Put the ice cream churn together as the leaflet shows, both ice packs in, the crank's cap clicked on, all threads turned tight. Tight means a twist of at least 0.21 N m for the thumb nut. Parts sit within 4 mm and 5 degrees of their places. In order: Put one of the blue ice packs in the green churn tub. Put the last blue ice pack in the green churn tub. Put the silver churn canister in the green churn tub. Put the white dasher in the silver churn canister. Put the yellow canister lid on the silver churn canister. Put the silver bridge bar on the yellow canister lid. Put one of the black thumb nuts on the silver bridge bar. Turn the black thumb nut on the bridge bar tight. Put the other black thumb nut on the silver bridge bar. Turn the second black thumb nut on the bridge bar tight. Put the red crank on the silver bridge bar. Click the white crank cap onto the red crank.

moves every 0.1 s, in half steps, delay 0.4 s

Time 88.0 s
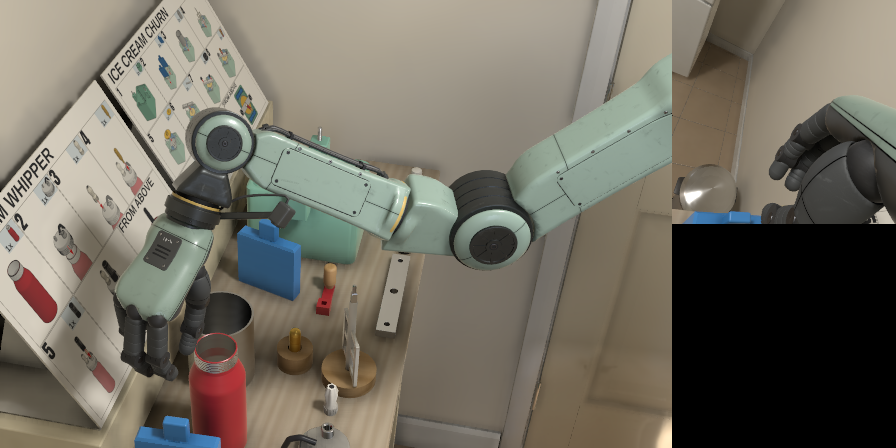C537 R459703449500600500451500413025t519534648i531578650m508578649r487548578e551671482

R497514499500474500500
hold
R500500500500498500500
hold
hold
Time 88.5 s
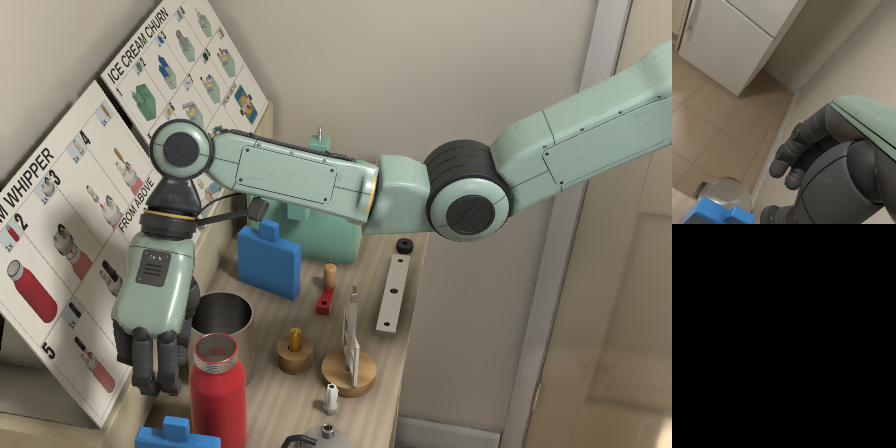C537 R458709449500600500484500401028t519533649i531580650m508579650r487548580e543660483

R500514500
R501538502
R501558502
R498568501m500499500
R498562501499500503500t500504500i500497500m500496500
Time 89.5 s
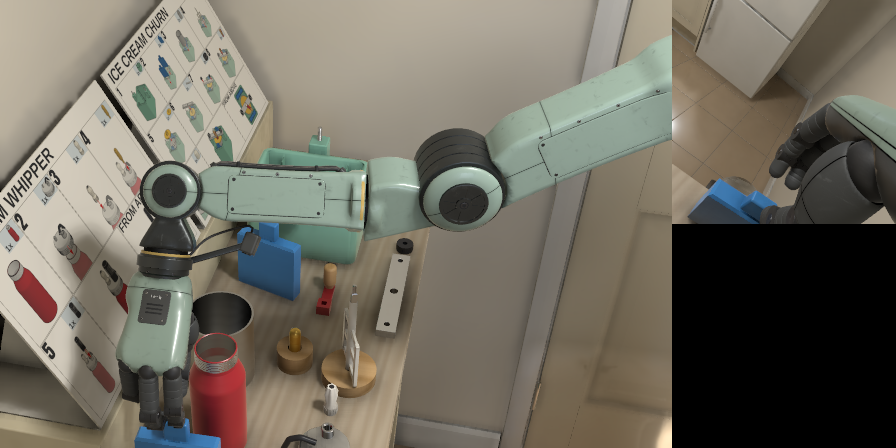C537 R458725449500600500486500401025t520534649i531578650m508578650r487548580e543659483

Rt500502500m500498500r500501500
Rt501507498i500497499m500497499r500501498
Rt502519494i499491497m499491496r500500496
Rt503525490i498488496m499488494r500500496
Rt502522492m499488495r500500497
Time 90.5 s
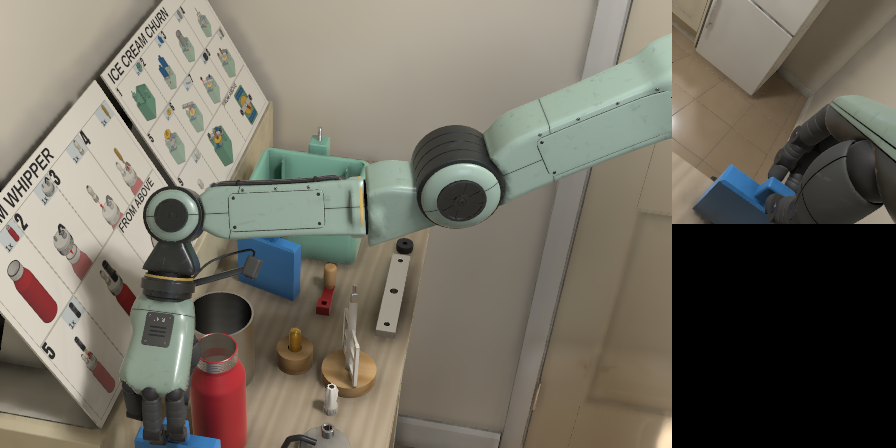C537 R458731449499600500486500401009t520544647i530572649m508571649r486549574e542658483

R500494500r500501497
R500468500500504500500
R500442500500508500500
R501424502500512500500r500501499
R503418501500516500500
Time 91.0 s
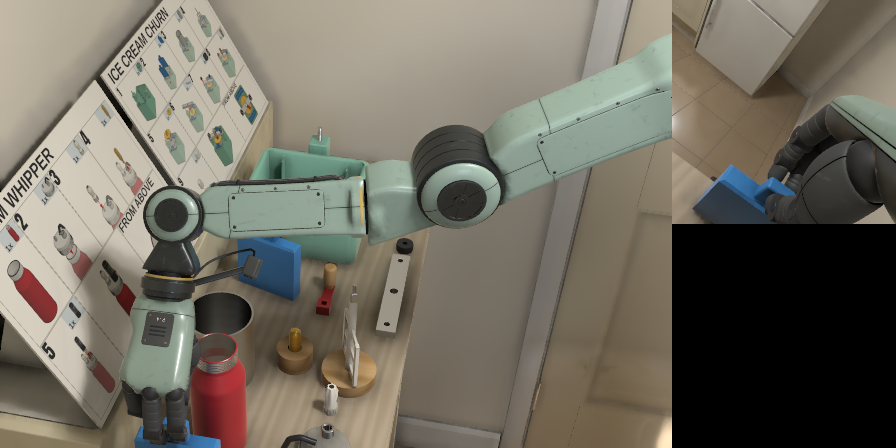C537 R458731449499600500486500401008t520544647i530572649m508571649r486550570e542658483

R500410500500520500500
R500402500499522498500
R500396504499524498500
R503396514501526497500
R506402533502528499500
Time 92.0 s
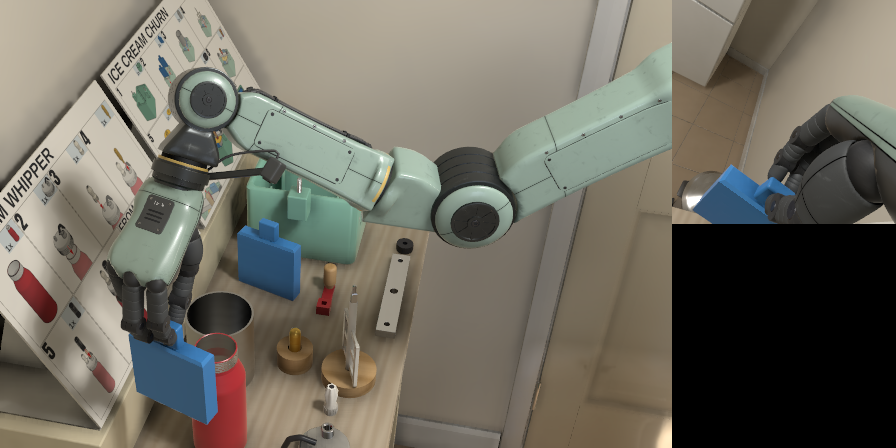C537 R459686454499600500452500412008t520544647i530572649m508571649r486552568e547666485

R514498605501524497500
R516500604499524498500
R516498604500522500500
R516498604502522499500
R514498605502524499500
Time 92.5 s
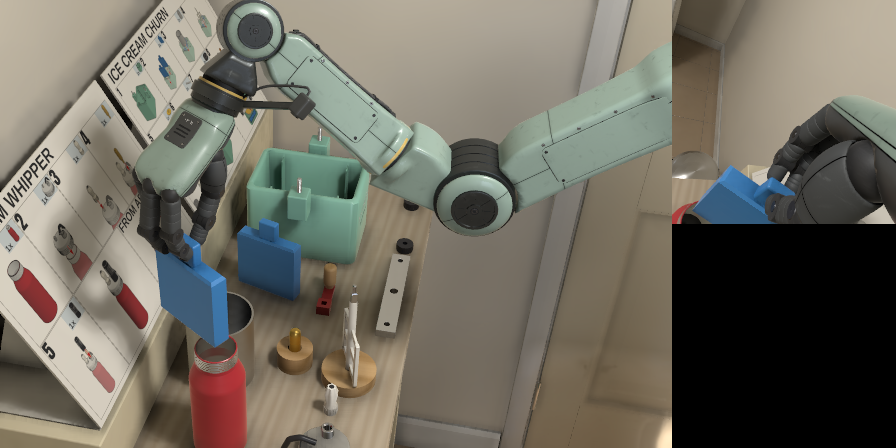C537 R463679481499600500431499428008t520544647i530572649m508571649r486552568e551671498

R516498604502524499500
R516498604502524499500
R516498604500522500500
R515498603501522502500
R516498604503524501500
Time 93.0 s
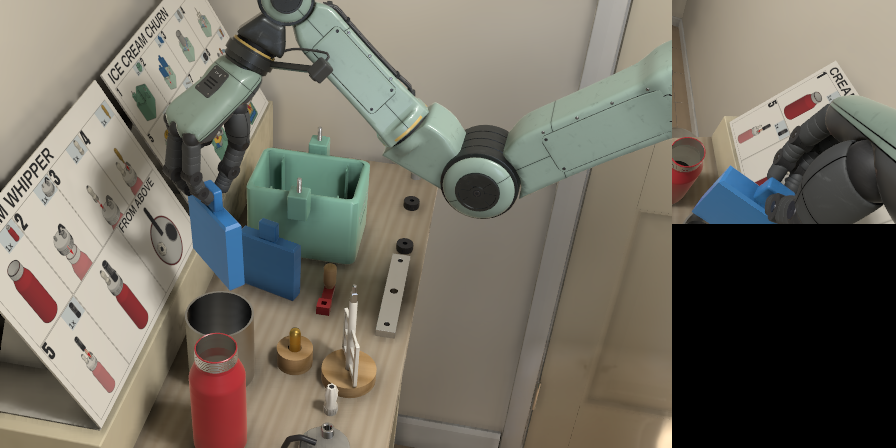C537 R467679510500600499416499446008t520544647i531572649m508571649r486552568e556673511

R516498604502524499500
R516498604500524500500
R515498603500524500500
R515498603502522499500
R516498604503522501500
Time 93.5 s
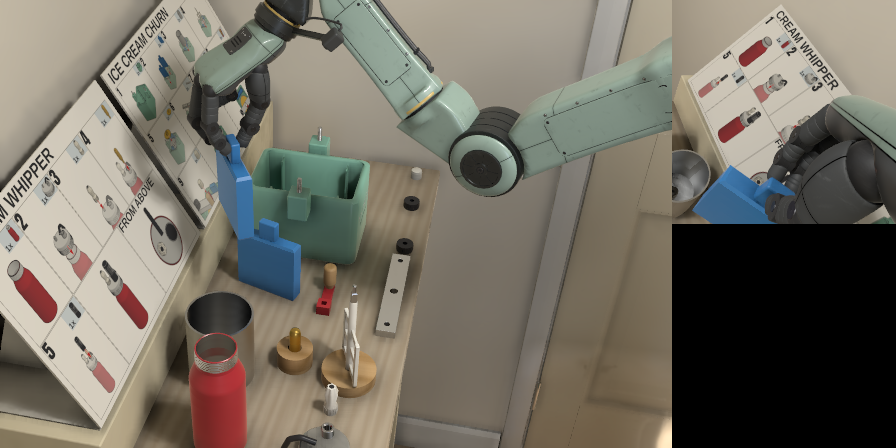C537 R471679539499600500406499466008t520544647i531572649m508571649r486552568e561671523

R516500604503524501500
R517504602501526502500
R516512600501528502500
R513530590502530499500
R510550571502528499500
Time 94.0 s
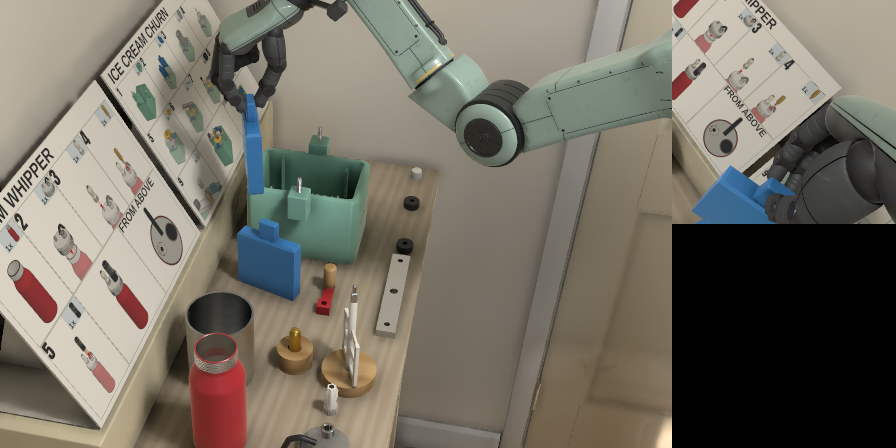C537 R476679568500600500401500487008t520544647i531572649m508571649r486552568e564667535

R507558548503522501500
R502552521503516501500
R500532504503510501500
R501514497
Rt500520492
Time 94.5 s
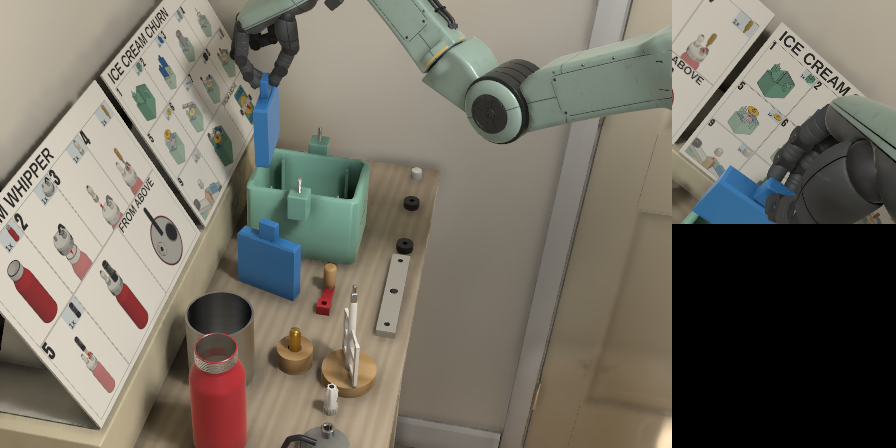C537 R479688592500600499401500513008t520544647i531572649m508571649r486552568e569666541

hold
hold
R501508497500496504500
R504518495501494506500
R505522497
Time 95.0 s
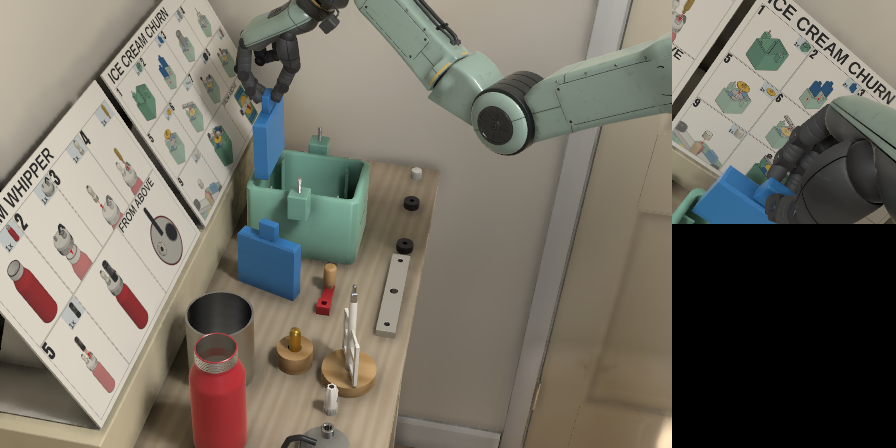C537 R480694594500600501402500519008t520544647i530572649m508571649r486552568e570669539

R502520499
R500526500
R500534500
R500550500
R500562500
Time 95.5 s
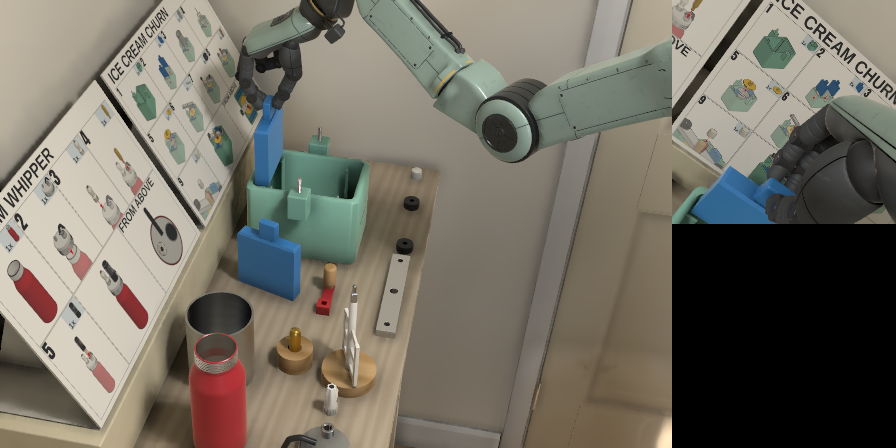C537 R480698594497600501401497516008t520544647i530572649m508571649r486552568e572672538

R502572499
R502572499
R500562500
R500548500
R501532497
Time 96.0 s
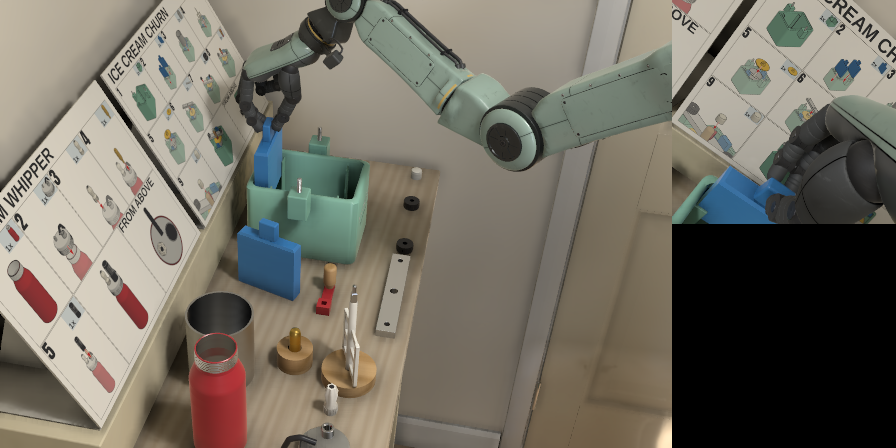C537 R480712594497600501401497517008t520544647i530572649m508571649r486552568e574675536

R501520497
R502510499
hold
hold
R500498500
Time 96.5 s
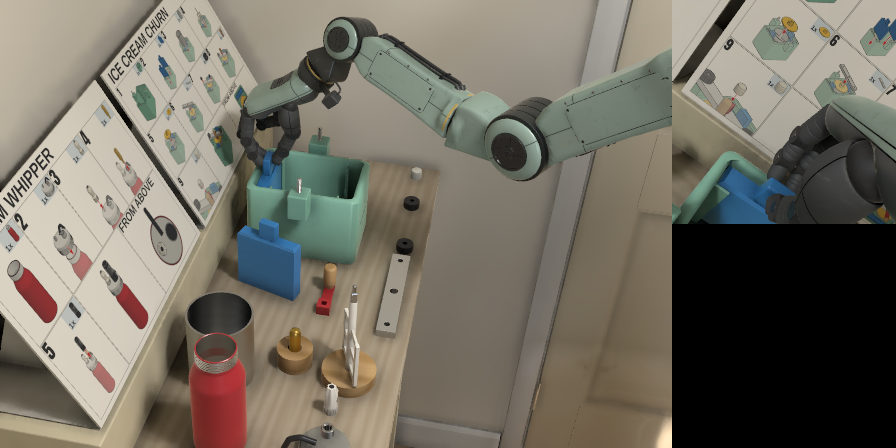C537 R480726593497600501401497517008t520544647i530572649m508571649r486552568e576677535

Rt500515495i498492497m500491496
Rt500505499i499497499m500497499
Rt500499500i500501500m500501500
hold
Rt500500499i501501500m500501500
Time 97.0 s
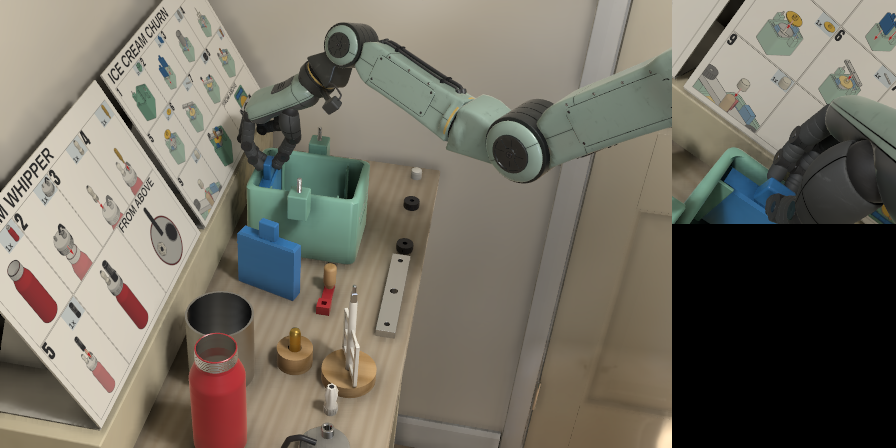C537 R480727593497600501401497517008t520544647i530572649m508571649r486552568e576677535

Ri500501500m500501500
Rt500498500i500503500m500503500
Rt500497500i500503500
Rt500498500i500502500
Rt500496501m500501500r500498505
Rt500496501i500501501m500501500r500497507
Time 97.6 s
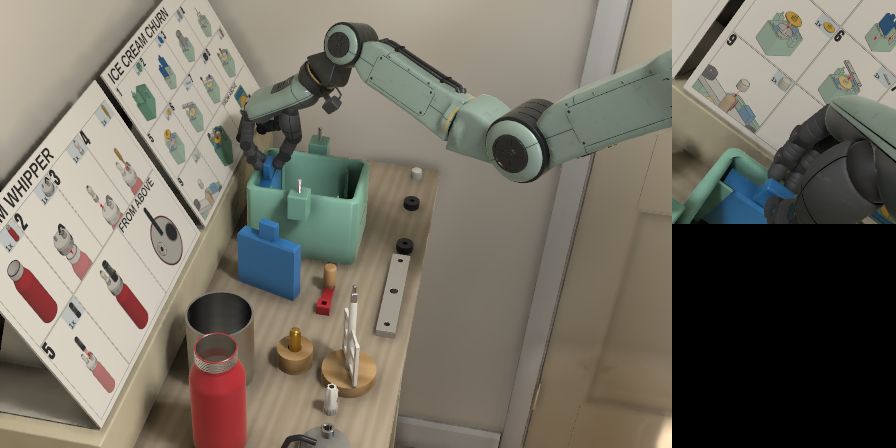C537 R480727594497600501401497517014t520542647i530574649m508574650r486552568e576677535

Rm500501500r500497508
Rm500501500r500499507
Rt500498500
hold
R500496500
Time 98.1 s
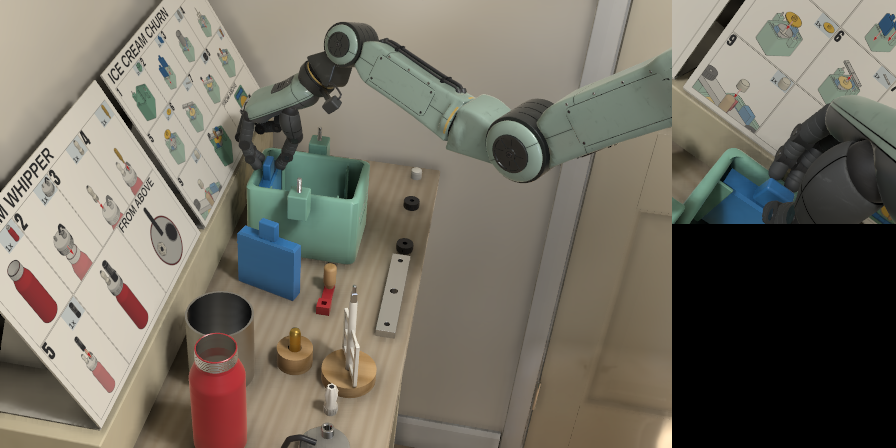C537 R480727594497600501401497517022t519536648i531577650m508577650r486549574e576677535

R500478500498498501500
R501458497500494500500t500498500i500502500m500502500r500500501
R502464486500482500500
R501482472500470500500
R500494466499464498500
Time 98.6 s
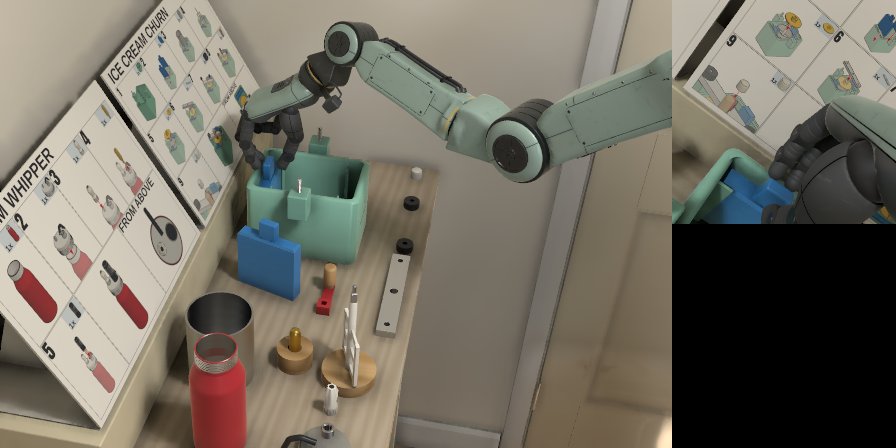C537 R480725593497600500401497516024t519534648i531577650m508577650r486549579e576677535

R501498463499462498500
R500498462500464500500
R501498459500464500500
R503500458499464498500
R503500458499464498500
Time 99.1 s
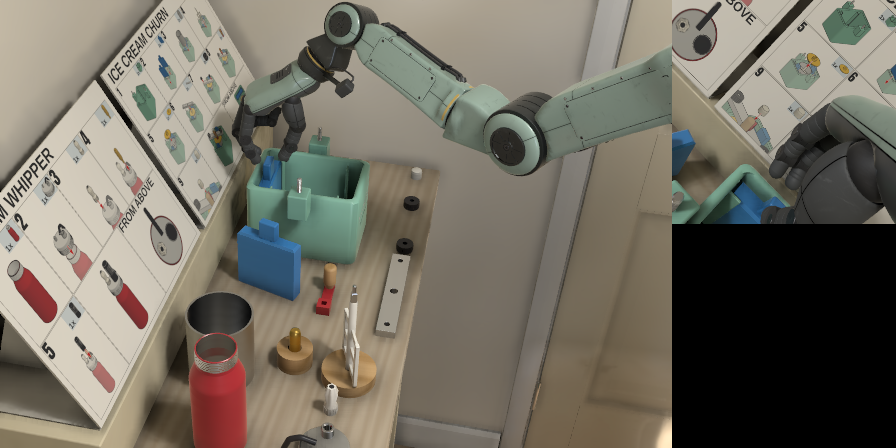C537 R480720586497600500401497489028t519533648i531579650m508579650r486549580e574675537

R500500457499462498500
R500500457499462498500
R502500456499464498500
R503500453499464498500
R503500453499464498500
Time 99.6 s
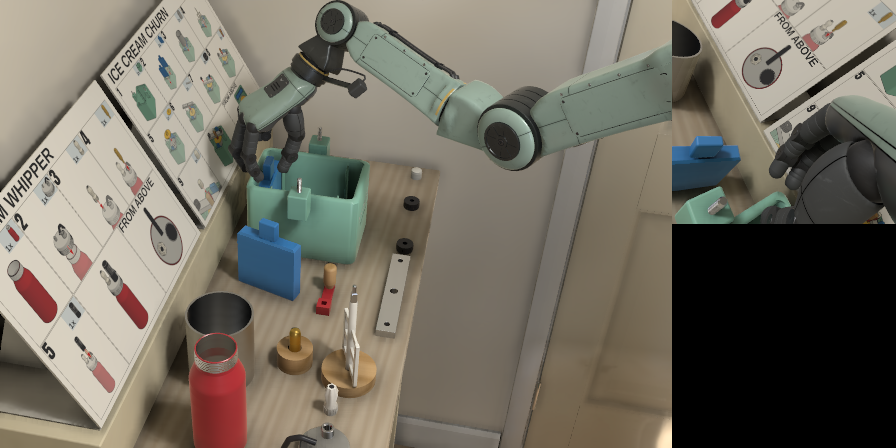C537 R481720575497600500411498455028t519533648i531579650m508579650r486549580e571672537

R501498459500464500500
R500500462499464498500
R501500463499464498500
R501498463501466497500
R501498468501470497500
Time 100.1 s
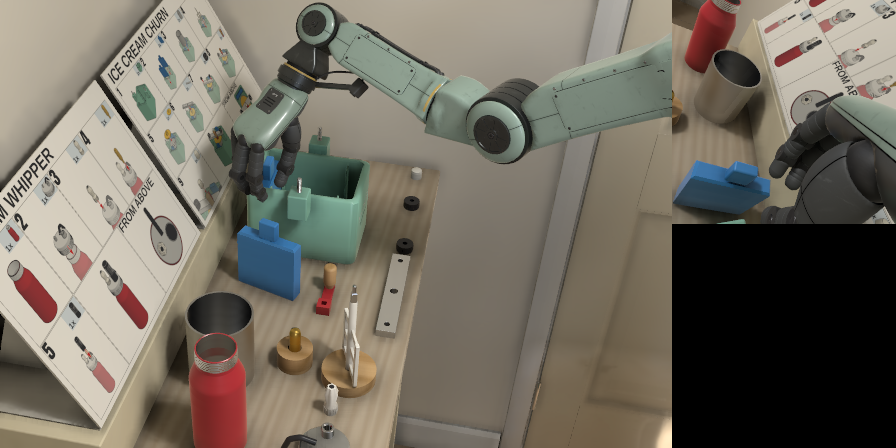C537 R481720562498600500432499427028t519533648i531579650m508579650r486549580e567669535

R501500479499482498500
hold
hold
hold
hold
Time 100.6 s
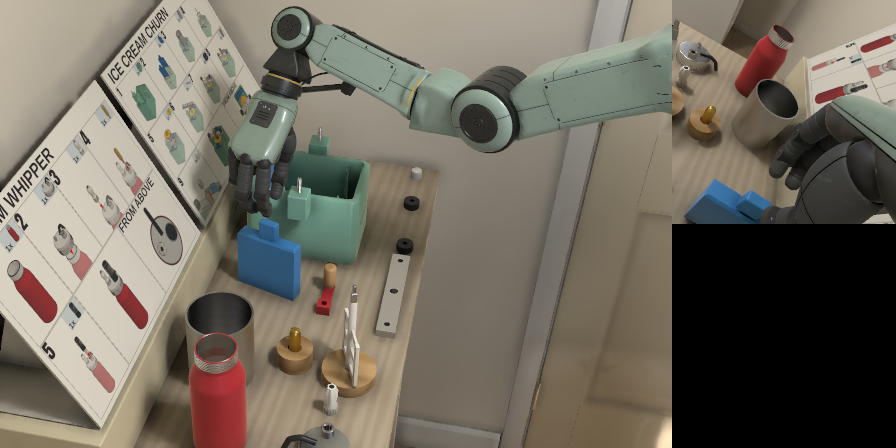C537 R481720554500600500455500411028t519533648i531579650m508579650r486549580e561664534

R502518499
R502534499t501501500i500498500m500499500
R502538499t501504500i500495500m500496500
R501534502
R500532500t500504500m500496500
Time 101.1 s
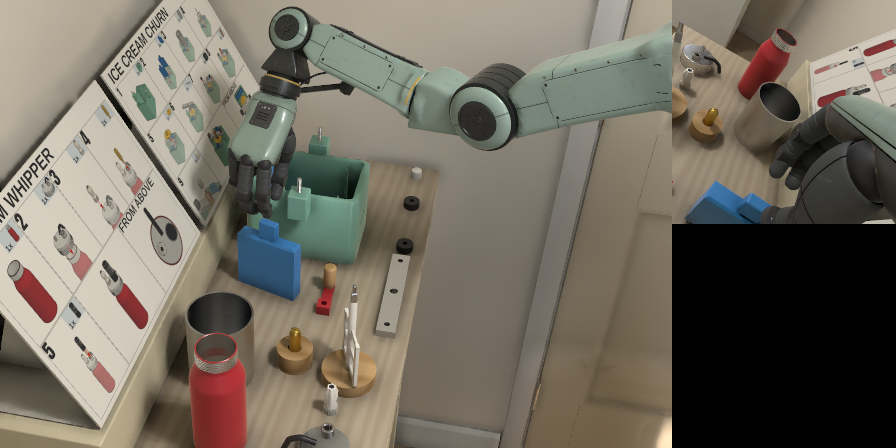C537 R482721554500600500455500411028t519533648i531579650m508579650r486549580e561664534

R500526500t500499500m501500500
R500514500t500505499i500496499m500497499r500500499
Rt500499500i500499500m500499500r500500501
Rt500501500r500500501
Rt500506499i499497499m500497499r500500498
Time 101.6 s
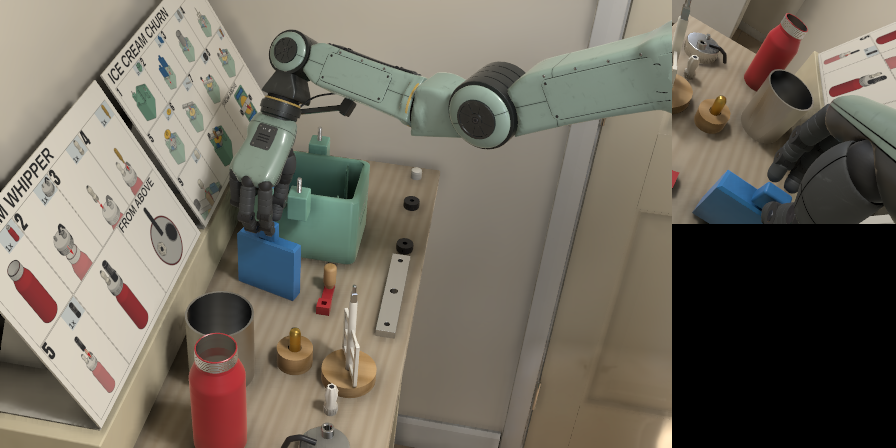C537 R482731554500600499455500411019t520537648i531574650m508575650r486549580e560663535

Rt500499501i500499500m500499500r500500499
Rt500501501i500496501m500496501
Rt500496501i501502501m500497501r500500501
Rt500498500i500502500m500496500r500500501
Rm500494500
hold
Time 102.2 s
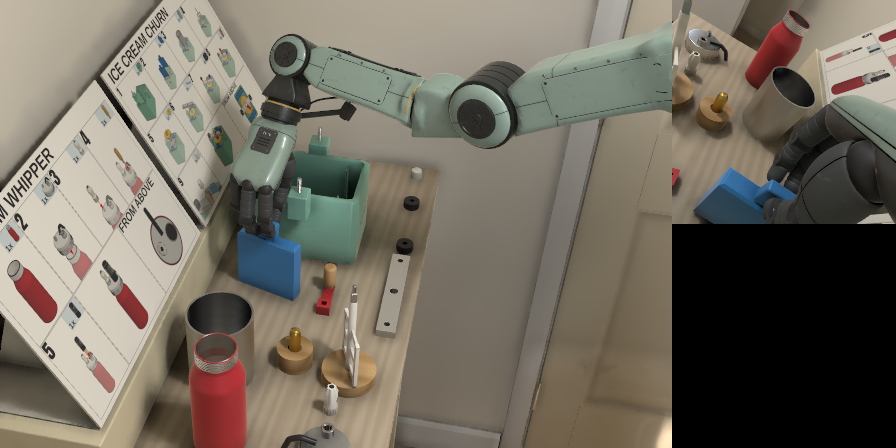C537 R482731554500600500455500411014t520539648i530572650m508572649r486548579e561663534

Rt500503500i500498500m500499500
Rt501514496i499493498m500496497r500500498
Rt502525492i498489496m499492494r500500496
Rt503527490i498488495m499487492
Rr500500496
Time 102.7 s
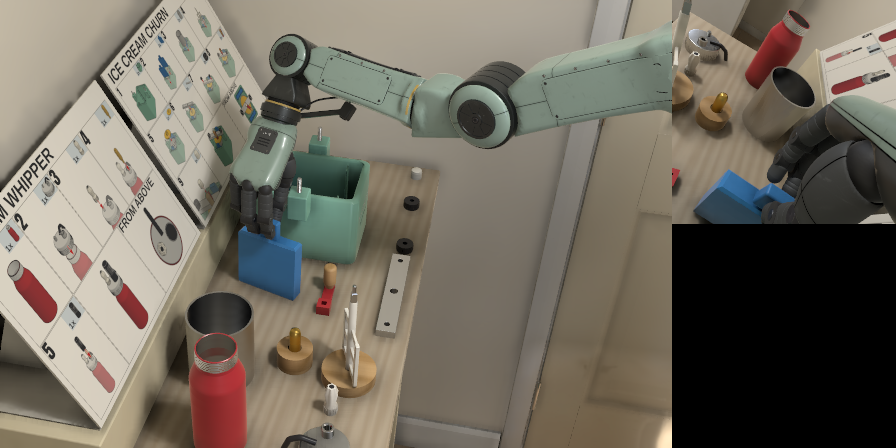C537 R482731554500600500455500411015t519535649i531573650m508566651r486548580e561663534

Ri499489496m499486493r500500497
Rt502524491r500500497
Rr500501497
Rr500501497
hold
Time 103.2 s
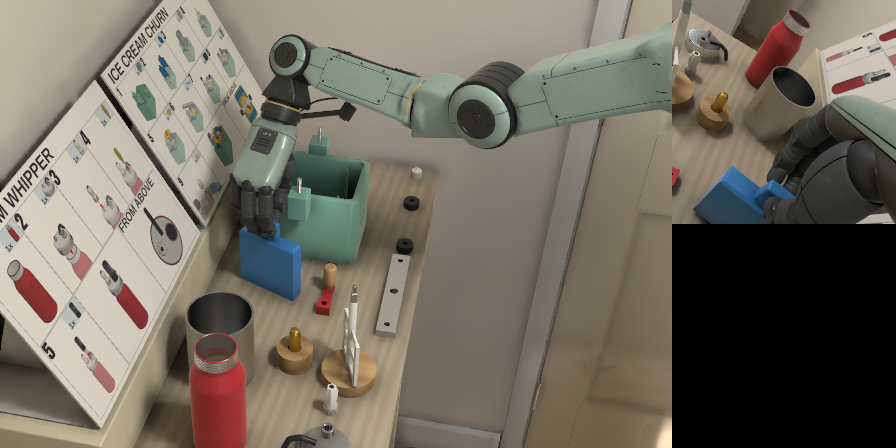C537 R482731554500600500455500411008t520541648i530569649m509567649r486549575e561663535

Rt501524491r500501497
R500496500
hold
Rr500502498
hold
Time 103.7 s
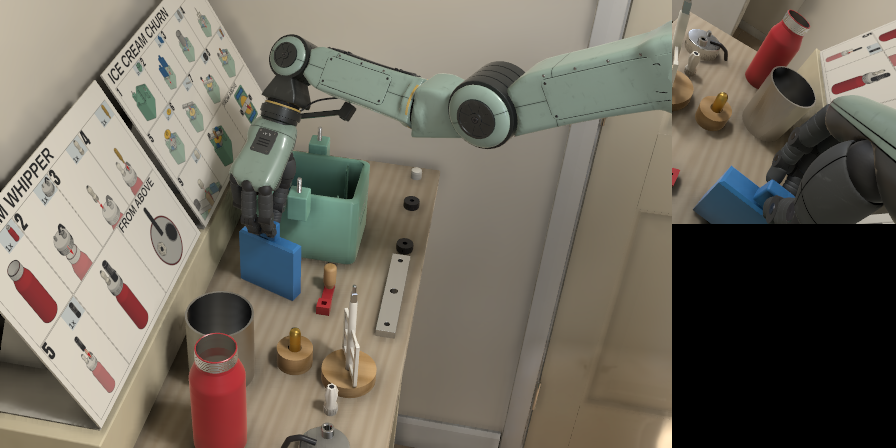C537 R482731554500600500455500411008t520541648i531569649m509567650r486550571e561663535

hold
R500472500500506500500
R500446500500512500500
R502430499500520500500
R502424499500526500500
R502418499500530500500
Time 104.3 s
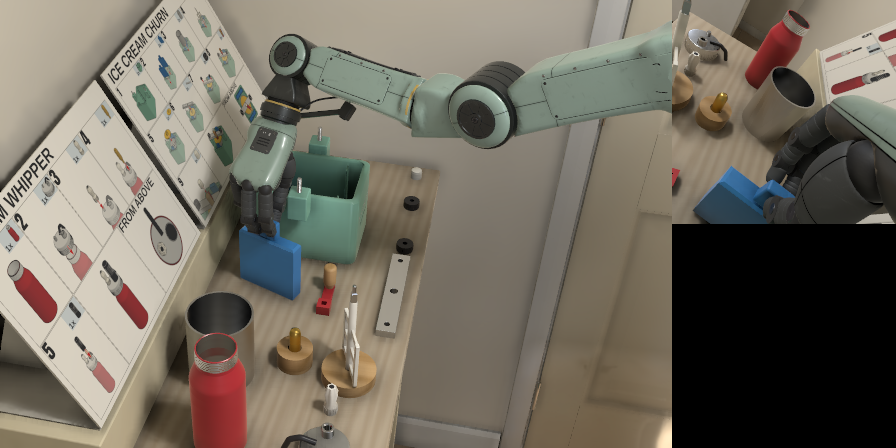C537 R482731554500600499454500411008t520541648i531569649m509567650r486552567e561664534

R500412500500532500500
R500412500500534500500
R503416501499536498500
R504424503497534499500
R505432506500534500500
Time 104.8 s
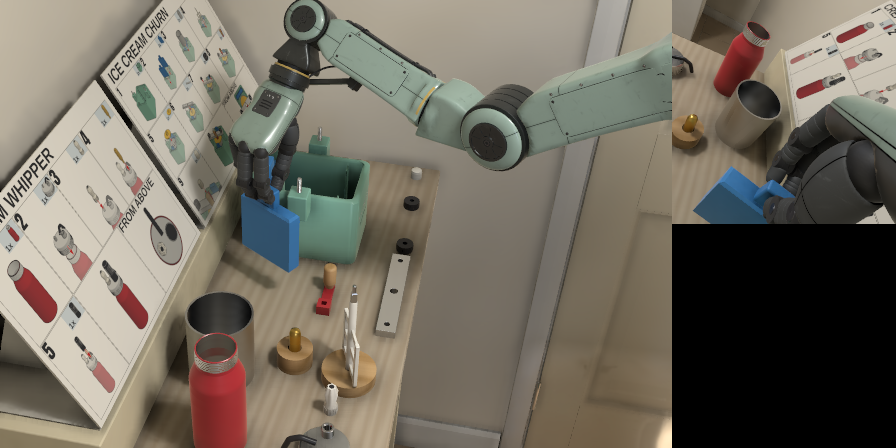C537 R482710554499600500435500424008t520541648i531569649m509567650r486552567e566672531

R517438516500534500500
R530440527500534500500
R545456544499534498500
R559480557499534498500
R567498564500534500500
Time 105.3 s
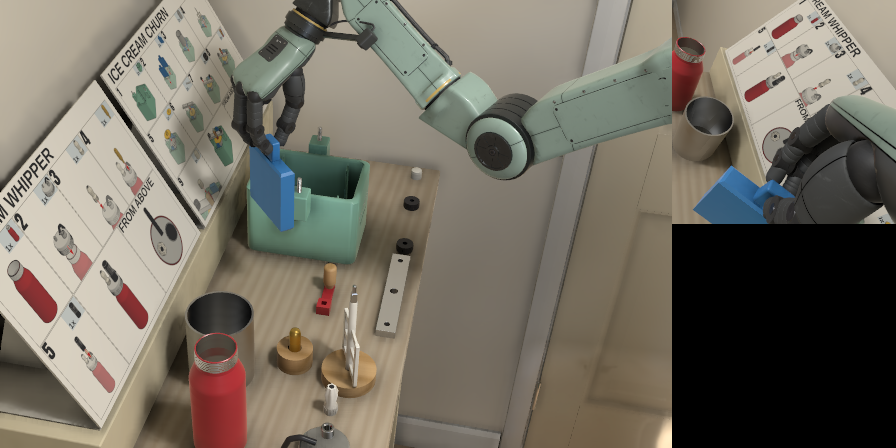C537 R483689555499600500413499450008t520541648i531569649m509567650r486552567e568674531

R565502565500534500500
R564512562499532498500
R558526555499532498500
R552536552502532499500
R546538546502532499500
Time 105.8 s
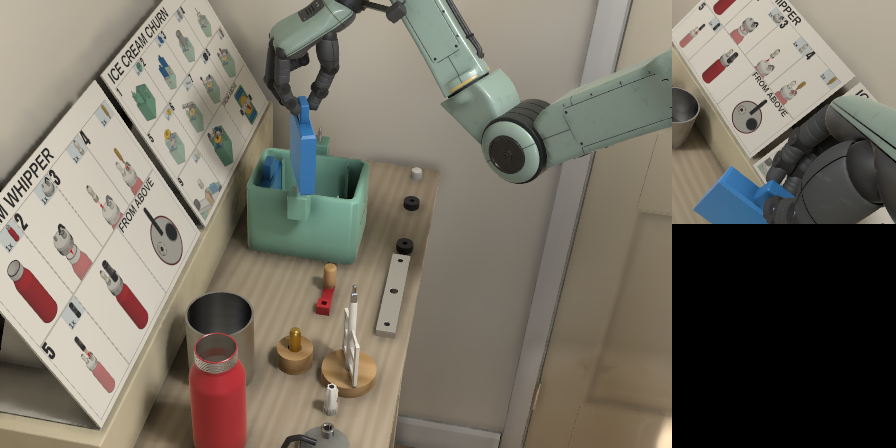C537 R498682569499600500402499481008t520541648i531569649m509567650r486552567e578679535

R538536534502528499500
R527528526502520499500
R517516516502512499500
R507506505
hold
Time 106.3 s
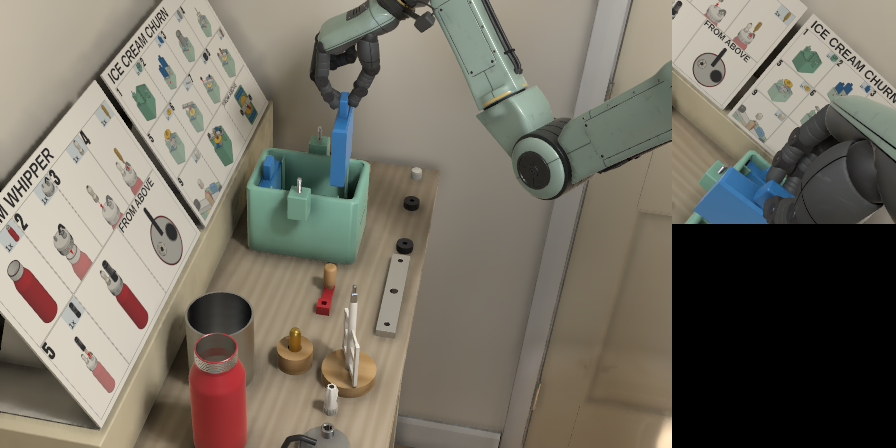C537 R512690584499600500401499512008t520541648i531569649m509567650r486552567e589686533

hold
R499500498
R497508499500492500500
R496518500497486499500
R496522500498490501500
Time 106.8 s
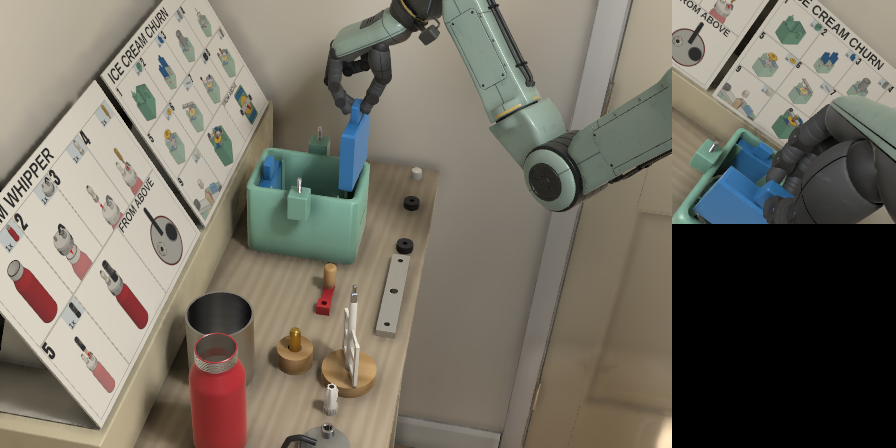C537 R516694587499600500402499520008t520541648i531569649m509567650r486552567e591688533

R498524501
R500524500
R501526497
R501544497
R502564499
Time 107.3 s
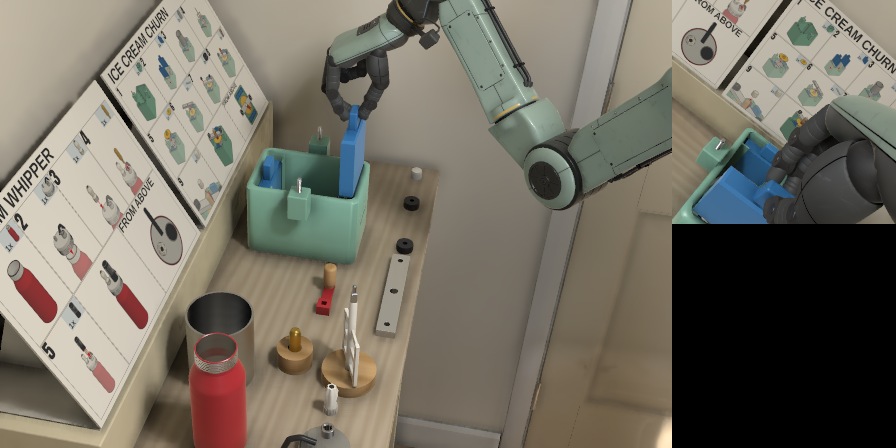C537 R515698587499600499401500513008t520541648i531569649m509567650r486552567e591688532

R500574500
R500574500
R499564498
R501554497t500523492
R502538499
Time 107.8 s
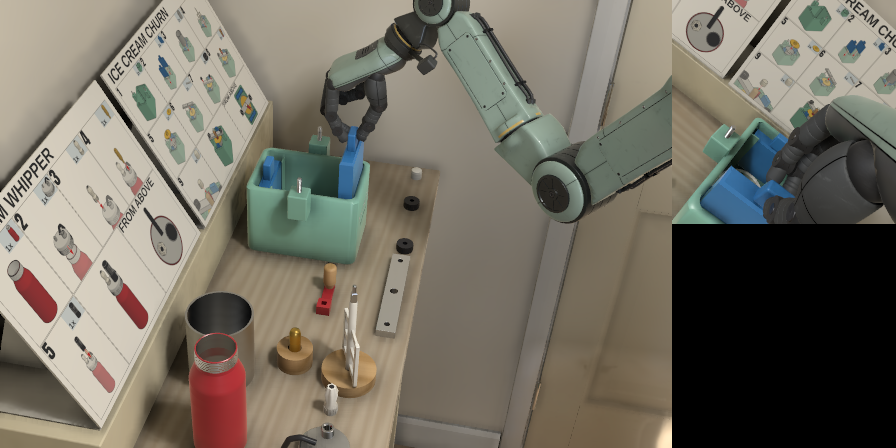C537 R515711587500600499401500513008t520541648i531569649m509567650r486552567e595692528

R502524499
R500510500
hold
hold
R500502500t500512496i499495498m499493496
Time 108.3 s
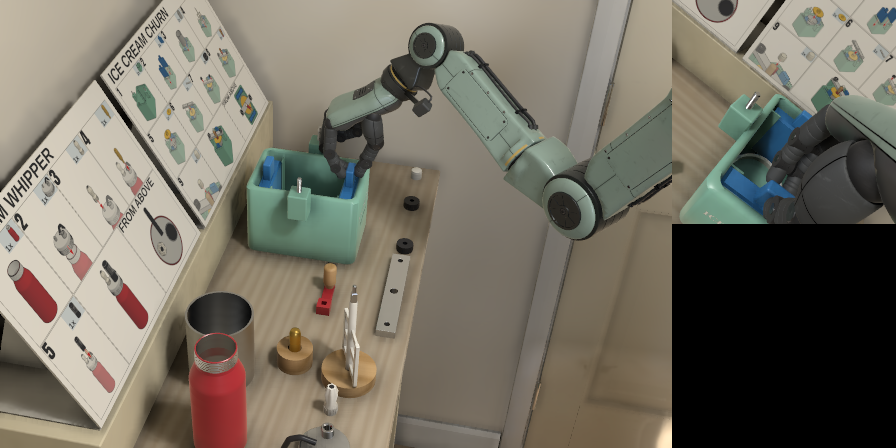C537 R515727587499600499401500513008t520541648i531569649m509567650r486552567e598695524

Rt501500500i500499500m500499500
Rt500499500i500501500m500501500
Rt500499500
Rt500499500i500501499m500500499
Rt500498500m500500499
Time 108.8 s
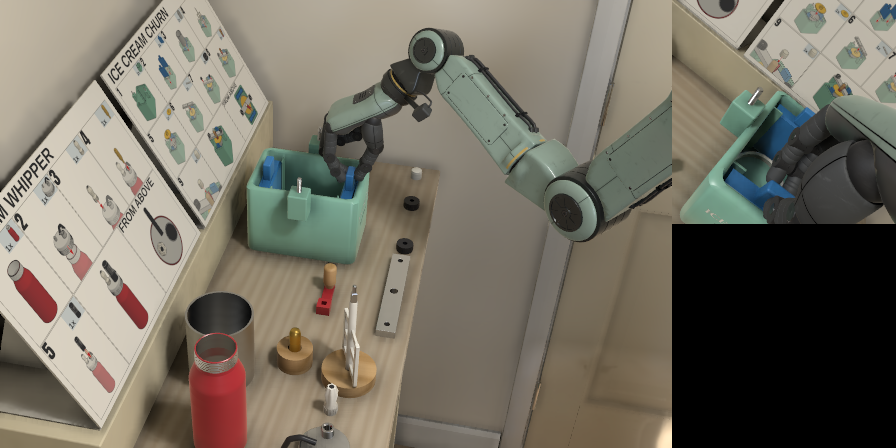C537 R515727587499600499401499513009t520541648i531570649m509568650r486552567e598695524

Rt500494500i500505500m500505499r500500501
Rt499492501i500507501m500509500r500498505
Rt499492501m499508500r500496508
Rt499493502i500502501m499504501r500497508
Rt499494501r500499507
Rr500500505
